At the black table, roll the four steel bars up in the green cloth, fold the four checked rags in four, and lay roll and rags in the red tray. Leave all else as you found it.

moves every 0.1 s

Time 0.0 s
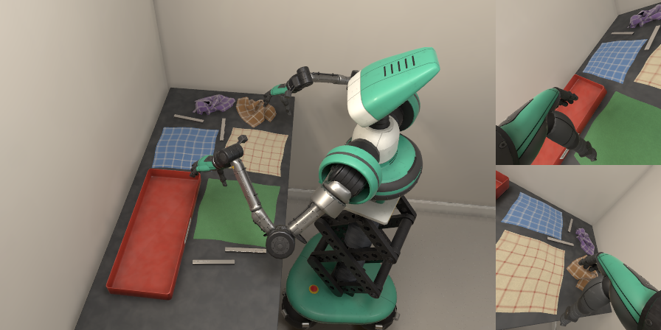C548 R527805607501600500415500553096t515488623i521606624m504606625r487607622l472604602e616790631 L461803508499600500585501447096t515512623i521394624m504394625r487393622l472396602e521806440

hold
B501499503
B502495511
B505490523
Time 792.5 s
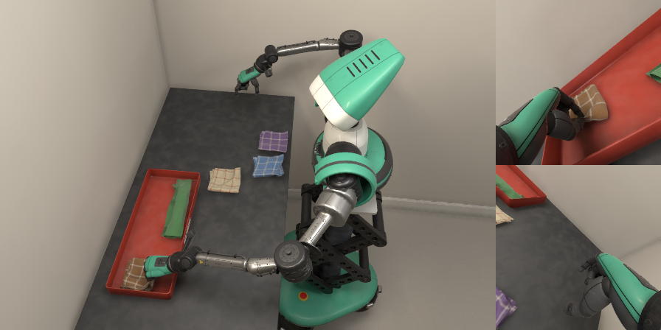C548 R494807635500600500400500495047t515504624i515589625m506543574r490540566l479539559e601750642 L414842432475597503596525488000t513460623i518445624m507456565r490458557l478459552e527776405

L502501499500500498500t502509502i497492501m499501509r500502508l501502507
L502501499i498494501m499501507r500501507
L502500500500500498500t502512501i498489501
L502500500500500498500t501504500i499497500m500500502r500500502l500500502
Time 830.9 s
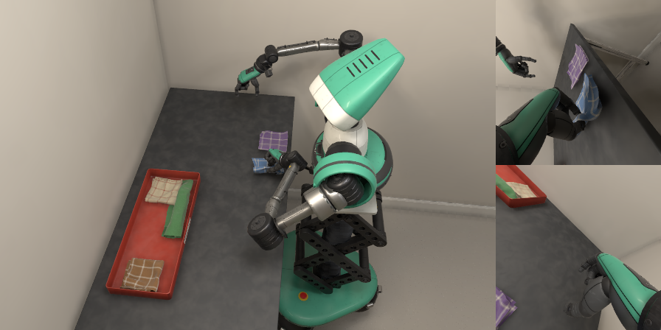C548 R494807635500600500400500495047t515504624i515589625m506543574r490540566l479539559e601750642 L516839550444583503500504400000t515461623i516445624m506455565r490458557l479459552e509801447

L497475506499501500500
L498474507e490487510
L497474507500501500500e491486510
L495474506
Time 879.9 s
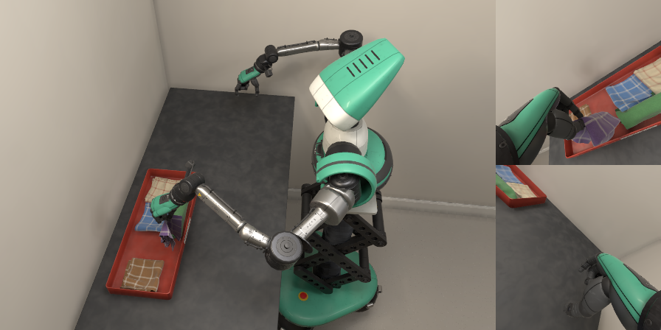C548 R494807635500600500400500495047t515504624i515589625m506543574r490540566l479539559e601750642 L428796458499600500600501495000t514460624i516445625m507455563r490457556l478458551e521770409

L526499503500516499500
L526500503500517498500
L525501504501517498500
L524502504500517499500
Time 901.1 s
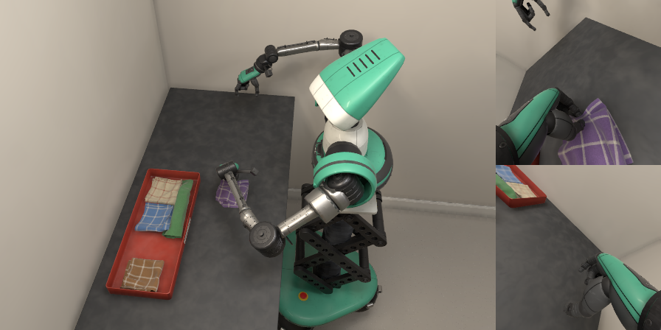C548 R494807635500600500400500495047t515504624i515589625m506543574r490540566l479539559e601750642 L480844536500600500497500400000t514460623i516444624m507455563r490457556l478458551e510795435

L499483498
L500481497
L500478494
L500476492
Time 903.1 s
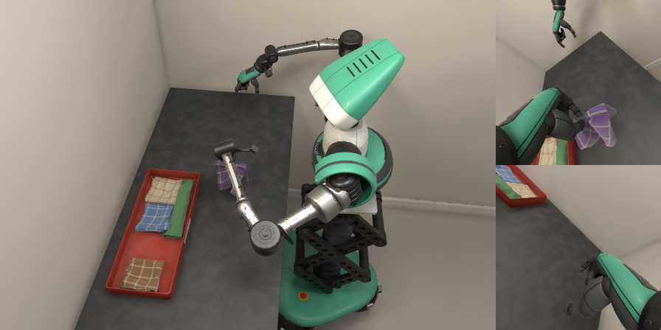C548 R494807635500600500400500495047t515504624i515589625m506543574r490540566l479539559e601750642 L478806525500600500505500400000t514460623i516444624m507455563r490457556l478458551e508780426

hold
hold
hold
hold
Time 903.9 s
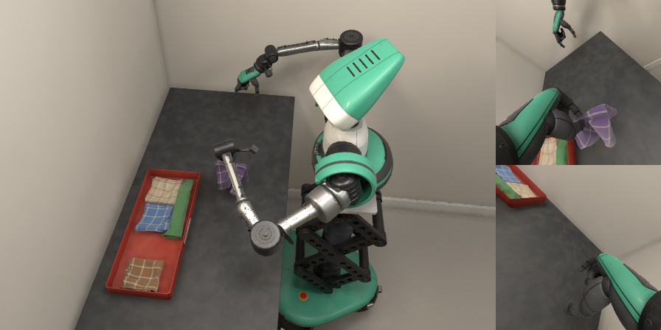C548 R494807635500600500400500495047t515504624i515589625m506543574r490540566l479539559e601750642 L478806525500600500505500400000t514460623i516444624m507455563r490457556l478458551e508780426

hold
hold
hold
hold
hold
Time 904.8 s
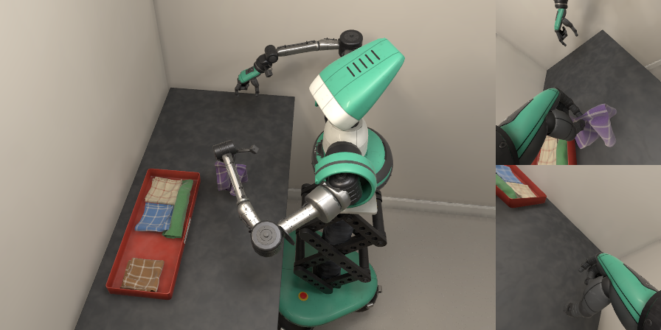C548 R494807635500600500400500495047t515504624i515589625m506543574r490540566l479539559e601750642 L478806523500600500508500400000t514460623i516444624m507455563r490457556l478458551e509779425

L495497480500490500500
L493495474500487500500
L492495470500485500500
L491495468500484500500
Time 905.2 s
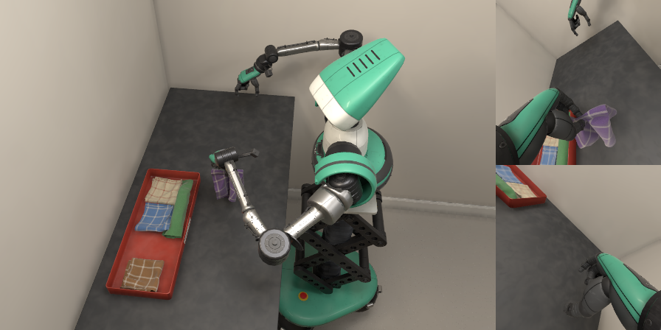C548 R494807635500600500400500495047t515504624i515589625m506543574r490540566l479539559e601750642 L475804513500600500527500404000t514460623i516444624m507455563r490457556l478458551e514778418

L491495467499483500500
L492495467499483500500
L492495467500483500500
L491495467500483500500e520489480
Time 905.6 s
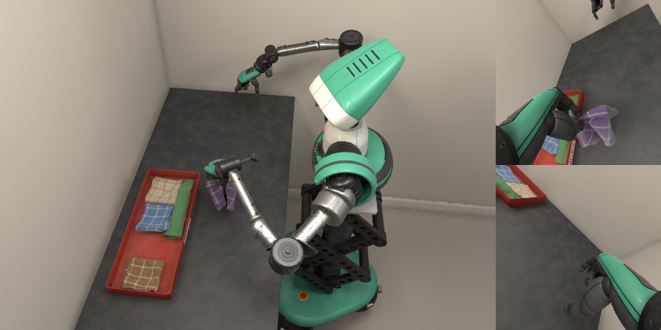C548 R494807635500600500400500495047t515504624i515589625m506543574r490540566l479539559e601750642 L471802500500600500549500413000t514460623i516444624m507455563r490457556l478458551e522775409

L491496468500483500500e519490483
L490497468499484500500e518490485
L490498469499484499500
L489499469499484499500
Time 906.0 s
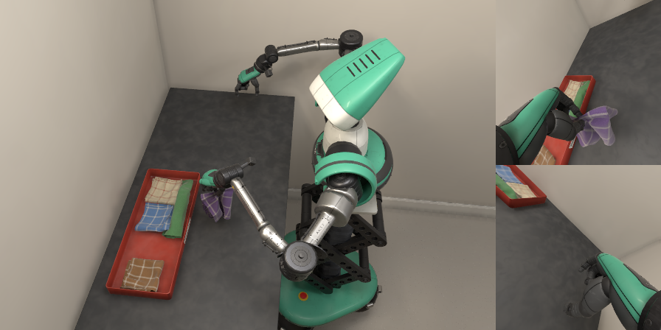C548 R494807635500600500400500495047t515504624i515589625m506543574r490540566l479539559e601750642 L467801487501600500567499426000t514460623i516444624m507455563r490457556l478458551e529771402

L488500470499483499500
L488500470499483500500
L488500471499483500500
L488501470499484500500
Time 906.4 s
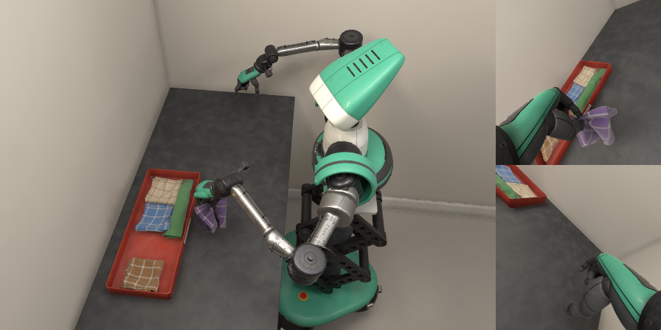C548 R494807635500600500400500495047t515504624i515589625m506543574r490540566l479539559e601750642 L462801475501600499582499443000t514460623i516444624m507455563r490457556l478458551e535769398

L488501470499484499500
L488501470499484499500
L488501471499483499500
L488501471499484500500
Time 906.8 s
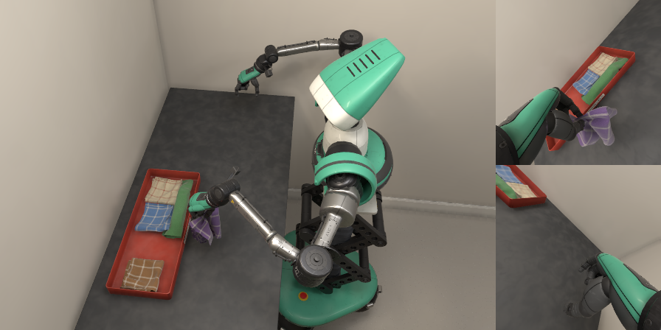C548 R494807635500600500400500495047t515504624i515589625m506543574r490540566l479539559e601750642 L458802464503600499593497464000t514460623i516445624m507455563r490457556l478458551e538768397

L487501472499484500500
L485502475499486499500
L484503480500488499500
L484503485500490499500
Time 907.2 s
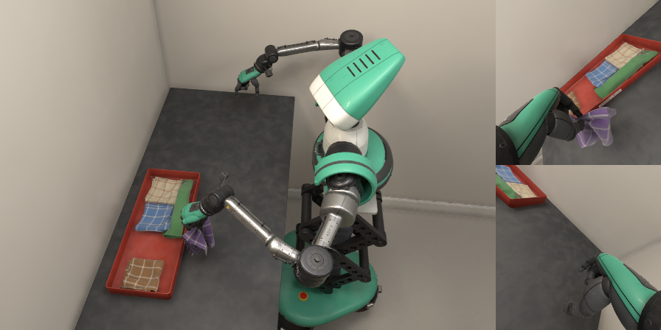C548 R494807635500600500400500495047t515504624i515589625m506543574r490540566l479539559e601750642 L452803454504600500598496481000t514460623i516445624m507455563r490457556l478458551e539768396

L485503488499492499500
L489503493
L493502496499498500500
L497501498500499500500
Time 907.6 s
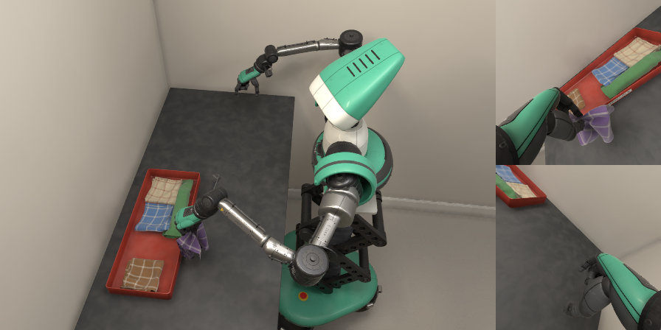C548 R494807635500600500400500495047t515504624i515589625m506543574r490540566l479539559e601750642 L448804451505600499599495487000t513460623i516445624m507455563r490457556l478458551e536769398

hold
hold
hold
hold
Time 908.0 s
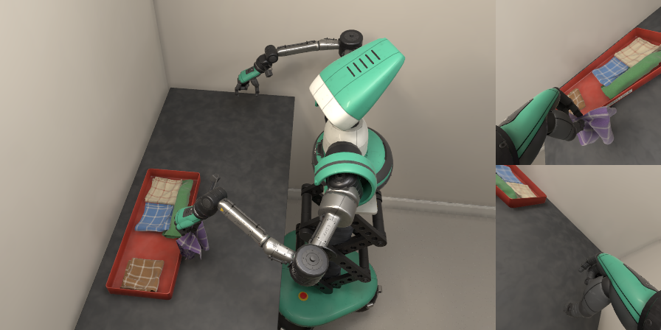C548 R494807635500600500400500495047t515504624i515589625m506543574r490540566l479539559e601750642 L447804451505600499599495488000t513460623i516445624m507455563r490457556l478458551e536769398

L500499500
hold
hold
hold
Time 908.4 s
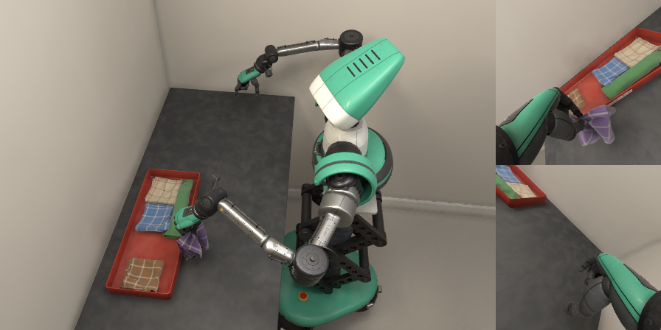C548 R494807635500600500400500495047t515504624i515589625m506543574r490540566l479539559e601750642 L447804451505600499599495488000t513460623i516445624m507455563r490457556l478458551e536769398

hold
hold
hold
hold
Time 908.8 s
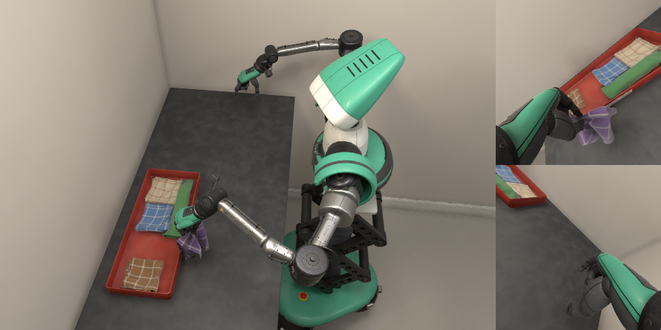C548 R494807635500600500400500495047t515504624i515589625m506543574r490540566l479539559e601750642 L447804451505600499599495487000t513460623i516445624m507455563r490457556l478458551e536769398

hold
L499502500
L497504500
L495508501
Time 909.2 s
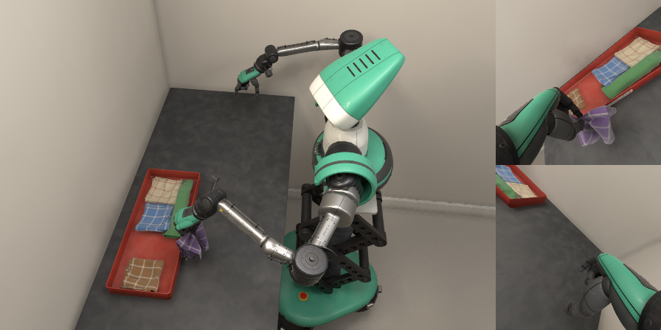C548 R494807635500600500400500495047t515504624i515589625m506543574r490540566l479539559e601750642 L447805451505600499599495487000t513460623i516445624m507455563r490457556l478458551e536770398

L492511501500500499500
L490514501
L487514502
L485512502500500499500
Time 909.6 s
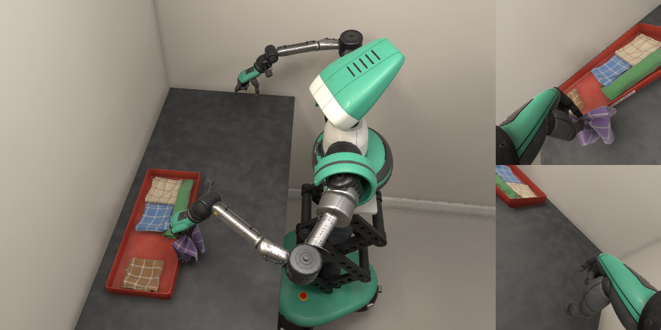C548 R494807635500600500400500495047t515504624i515589625m506543574r490540566l479539559e601750642 L442810452507600499599493487000t513460623i516445624m507455563r490457556l478458551e533772400

L483510502e486503509
L481507502
L480506503
L479505503500499500500
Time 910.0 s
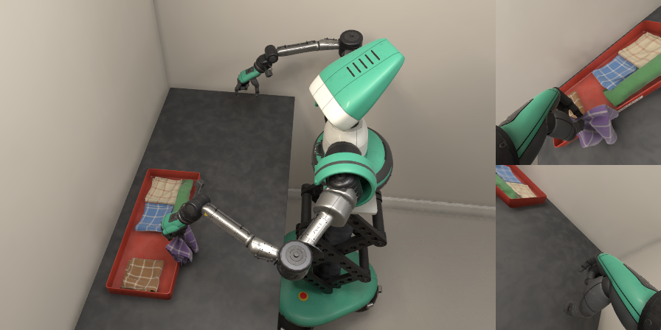C548 R494807635500600500400500495047t515504624i515589625m506543574r490540566l479539559e601750642 L435813453508600499599492487000t513460623i516445624m507455563r490457556l478458551e527773404

L480506502499499499500
L480506502
L481508502
L482510503500500500500
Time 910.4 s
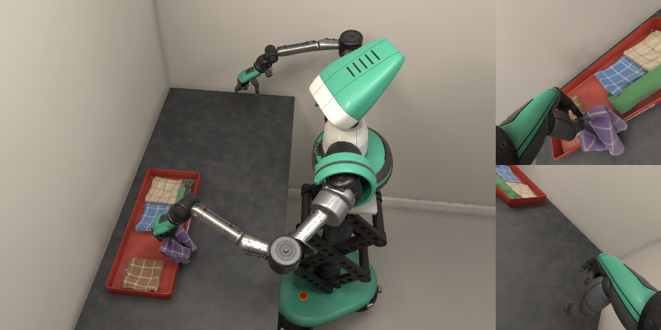C548 R494807635500600500400500495047t515504624i515589625m506543574r490540566l479539559e601750642 L427816454509600499599491488000t513460623i516445624m507455563r490457556l478458551e521775409

L483512502
L482512502
L483512502500500500500
L484511502
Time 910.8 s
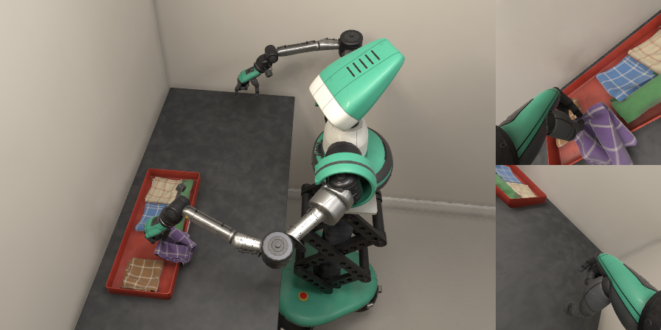C548 R494807635500600500400500495047t515504624i515589625m506543574r490540566l479539559e601750642 L420821455510599499599490488000t513460623i516445624m507455563r490457556l478458551e516778415

L487510502
L490507501500500500500
L494504501
L497501500
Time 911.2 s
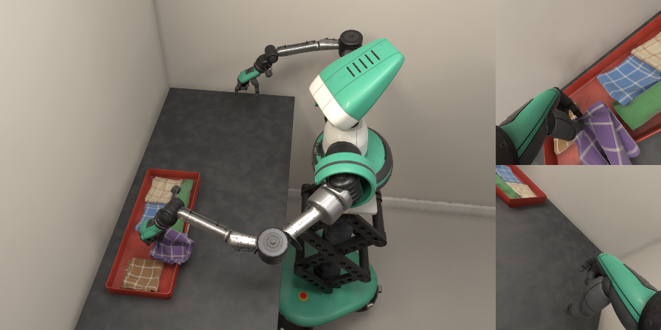C548 R494807635500600500400500495047t515504624i515589625m506543574r490540566l479539559e601750642 L416824455510599499599490488000t513460623i516445624m507455563r490457556l478458551e513779419

hold
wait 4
L501497500
L502494499
L504488499500500501500
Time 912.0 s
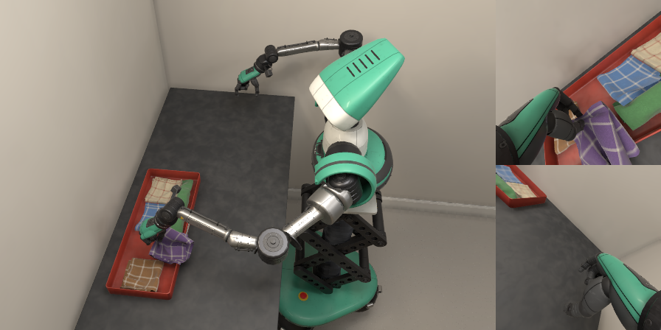C548 R494807635500600500400500495047t515504624i515589625m506543574r490540566l479539559e601750642 L416823455510599499599490488000t513460623i516445624m507455563r490457556l478458551e513778419

L505483499
L508478499500500502500
L510474499
L512472499500500502500e508488488
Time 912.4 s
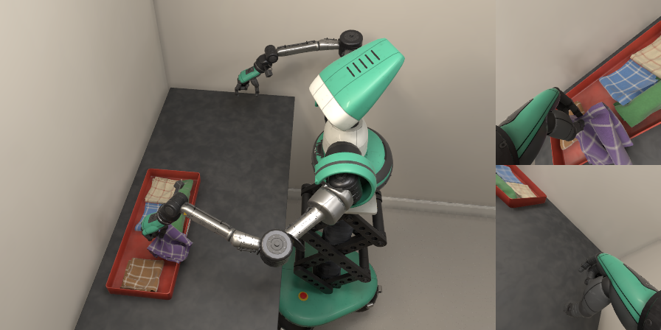C548 R494807635500600500400500495047t515504624i515589625m506543574r490540566l479539559e601750642 L419815455508600499599492488000t513460623i516445624m507455563r490457556l478458551e515776415

L514471498500500502500
L518472498500500502500
L521473498
L525476497501500501500
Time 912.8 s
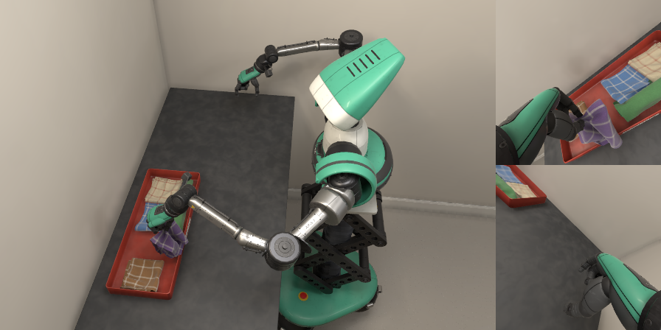C548 R494807635500600500400500495047t515504624i515589625m506543574r490540566l479539559e601750642 L425805454505600499599495488000t513460623i516445624m507455563r490457556l478458551e520772410

L528480496501500501500
L532487496
L535493495
L539499495
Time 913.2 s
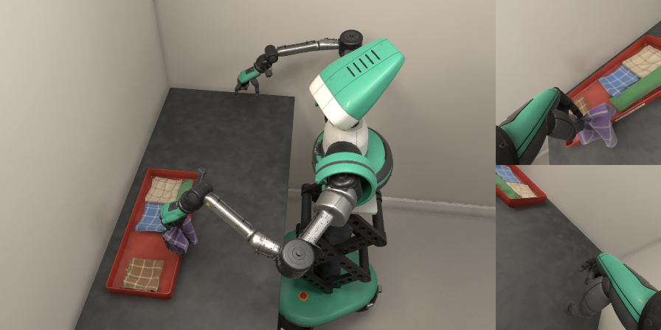C548 R494807635500600500400500495047t515504624i515589625m506543574r490540566l479539559e601750642 L438798452503600499599497488000t513460623i516445624m507455563r490457556l478458551e529770402

L541502495
L542504495
L542505495
L537504495
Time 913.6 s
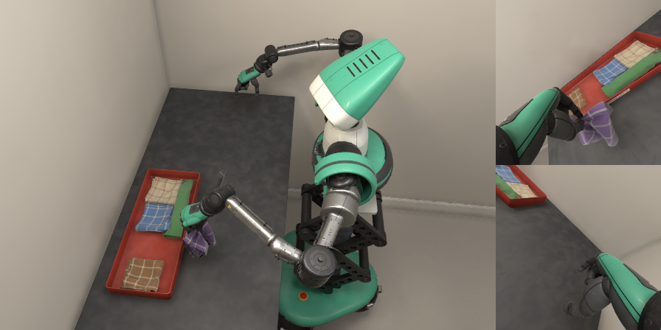C548 R494807635500600500400500495047t515504624i515589625m506543574r490540566l479539559e601750642 L454800451503600499599497488000t513460623i516445624m507455563r490457556l478458551e542766395

L532503496
L522502497
L514502498
L506501499
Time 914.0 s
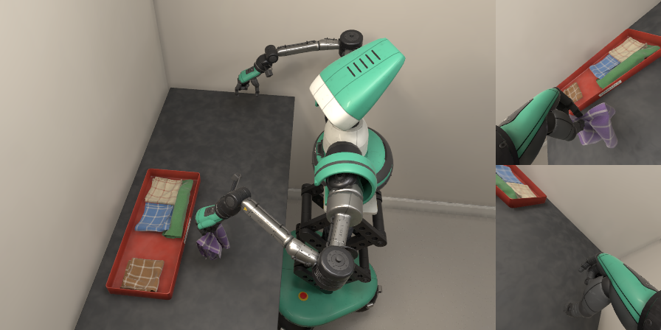C548 R494807635500600500400500495047t515504624i515589625m506543574r490540566l479539559e601750642 L464801449504600499599496488000t513460623i516445624m507455563r490457556l478458551e551762392

hold
hold
hold
hold
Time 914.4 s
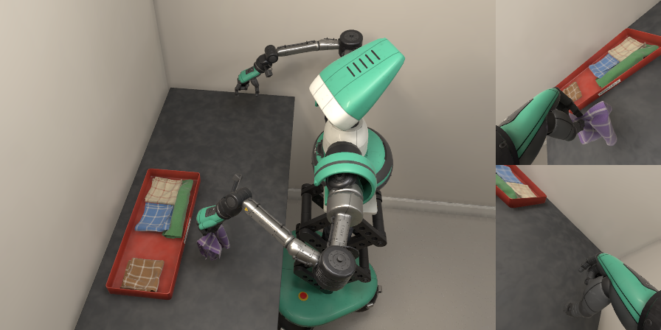C548 R494807635500600500400500495047t515504624i515589625m506543574r490540566l479539559e601750642 L465801449504600500599496488000t513460623i516445624m507455563r490457556l478458551e552762391

hold
L500500501
B500501500
L500500502 B500502500
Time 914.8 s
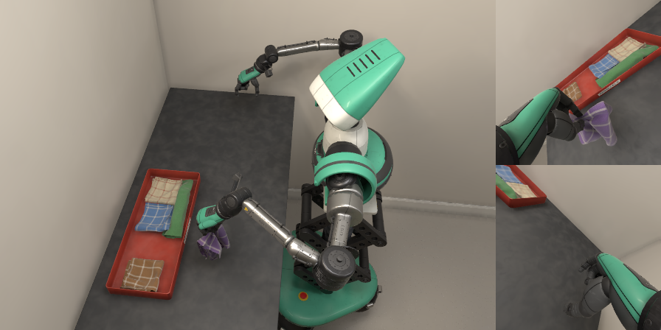C548 R494807635500600500400500495047t515504624i515589625m506543574r490540566l479539559e601750642 L465801449504600499599496488000t513460623i516445624m507455563r490457556l478458551e552762391

L500499503 B500504500
L501499504 B500504500
L501499505 B499505500
L500500506 B499506500
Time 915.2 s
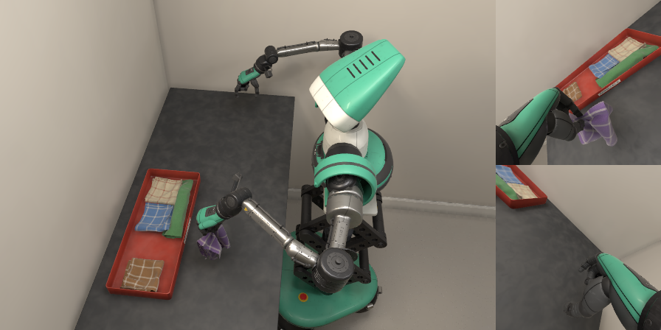C548 R494807633500600500400500495047t515504624i515589625m506543574r490540566l479539559e601750641 L465801449504600500599496488000t513460623i516445624m507455563r490457556l478458551e551763390

L500500508 B499507500
L501500507 B500508500
L500500508 B500508500
L500500509 B500510500
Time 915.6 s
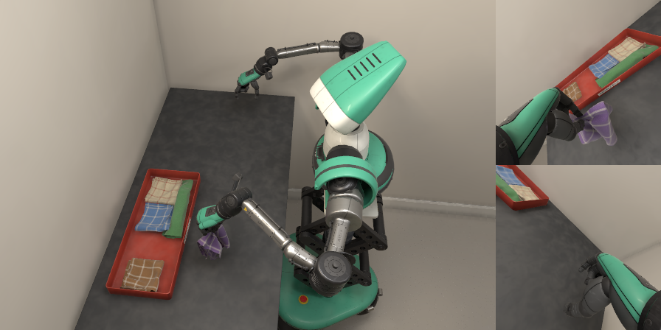C548 R494807630500600500400500495047t515504624i515589625m506543574r490540566l479539559e601750638 L465801449504600499599496488000t513460623i516445624m507455563r490457556l478458551e548764388

L500500510 B499510500
L502500512 B499511500
L502499512 B499511500
L501499513 B499513500
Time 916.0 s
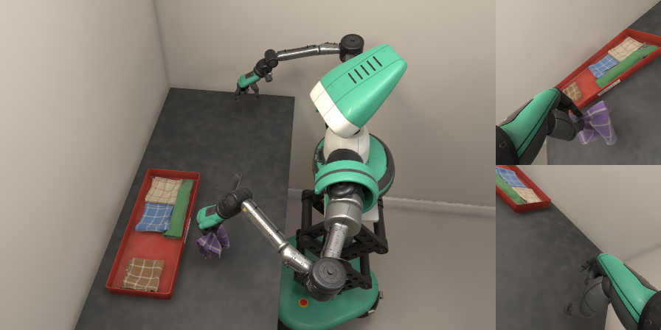C548 R493807626500600500400500495047t515504624i515589625m506543574r490540566l479539559e601750633 L465801450504600500599496488000t513460623i516445624m507455563r490457556l478458551e545765385

L500500513 B499513500
L500501513 B499514500
L501500514 B499514500
L501499516 B499516500
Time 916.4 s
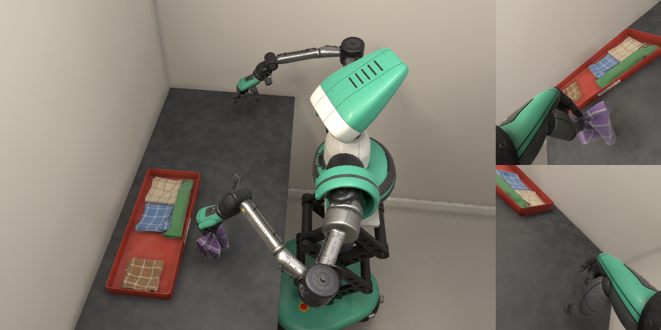C548 R493807620500600500400500495047t515504624i515589625m506543574r490540566l479539559e601750628 L465801449504600499599496488000t513460623i516445624m507455563r490457556l478458551e540767381

L501499516e488501505 B499516501
L501500517 B499516501
L501500516 B498516500
L501500518 B499517499
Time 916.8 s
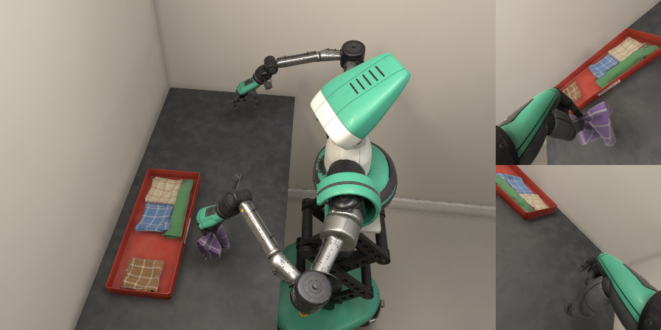C548 R493807614500600500400500495047t515504624i515589625m506543574r490540566l479539559e600750622 L465801449504600500599496488000t513460623i516445624m507455563r490457556l478458551e535768377

L501499518 B499518500
L501499517 B499518500
L500500518 B498518500
L501500519 B498518500
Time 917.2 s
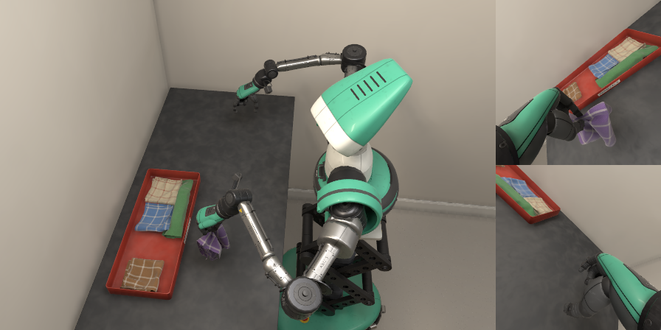C548 R492807607500600500400500495047t515504624i515589625m506543574r490540566l479539559e600750614 L465801450504600500599496488000t513460623i516445624m507455563r490457556l478458551e528770374

L502500519 B499519501
L502500519 B499519500
L501500518 B499519500
L500500519 B498519500
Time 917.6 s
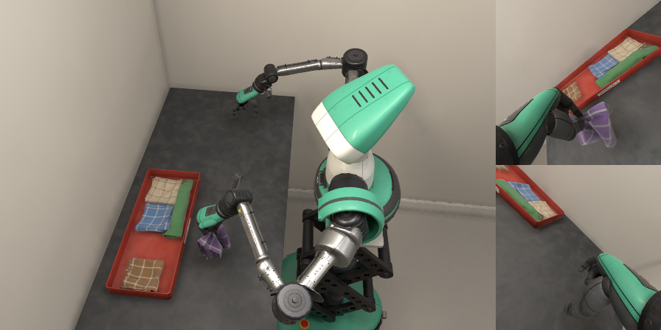C548 R492807599500600500400500495047t515504624i515589625m506543574r490540566l479539559e600750607 L465801450504600500599496488000t513460623i516445624m507455563r490457556l478458551e522772371

L501499520 B498519501
L501499519 B499519500
L501499519500500501500 B499519500
L501500519 B499519500
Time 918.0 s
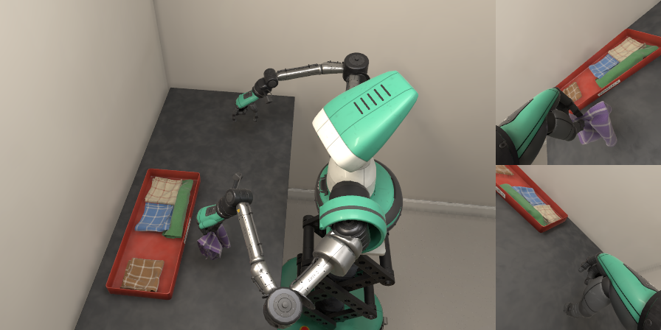C548 R492807592500600500400500494047t515504624i515589625m506543574r490540566l479539559e599750599 L465801450504600499599496488000t513460623i516445624m507455563r490457556l478458551e516774369

L501501519 B498519500
L502500519 B499519500
L502499518 B499518500
L501499517 B499517500
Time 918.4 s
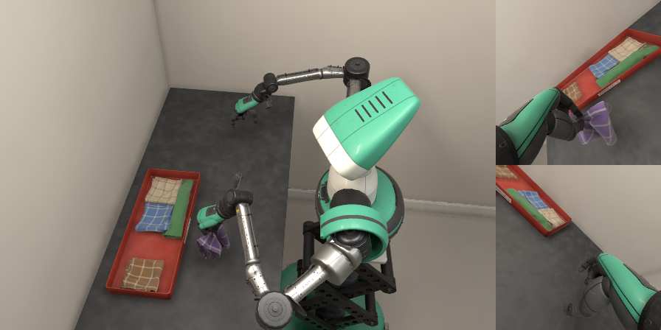C548 R491807584500600500400500494047t515504624i515589625m506543574r490540566l479539559e599750592 L465801449503600499599497488000t513460623i516445624m507455563r490457556l478458551e511775367

L500500518 B498517500
L501500518e490498514 B498517500
L501499517 B499517500
L501499516 B499517500
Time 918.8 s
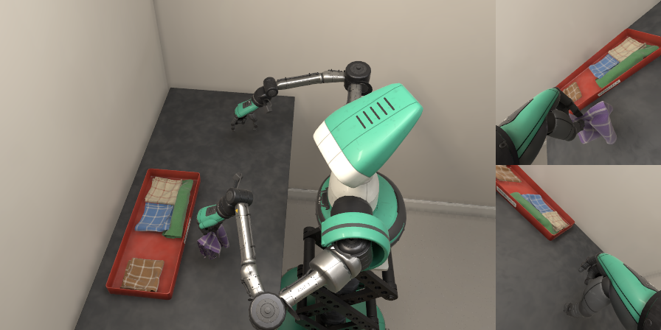C548 R491807577500600500400500494047t515504624i515589625m506543574r490540566l479539559e598750585 L465801450503600499599497489000t513460623i516445624m507455563r490457556l478458551e506774366

L501500516 B499516500
L501500515 B499515501
L501499515 B499514500
L501500515 B499514500
